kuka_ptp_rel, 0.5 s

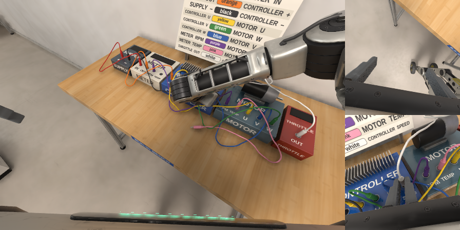R joints 90 10 -121 93 49 -98 139, 507 -137 90, 56 -59 -59, -73 -69 0, 11. L joints -25 65 51 127 82 -111 10, 294 429 215, 20 -3 -98, -15 -99 0, 110. Torso joints 481. Base. Head 2 54. Camera 112 3 484, 58 2 -81, 3 -100 0

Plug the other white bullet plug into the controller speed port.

R: PTP_REL {A1 0.55, A2 0.77, A3 0.47, A4 0.65, A5 0.24, A6 0.10, A7 -0.54}
R: GRIP(0.0)
L: PTP_REL {A1 -0.03, A2 -0.08, A3 0.05, A4 0.00, A5 -0.04, A6 -0.02, A7 -0.07}
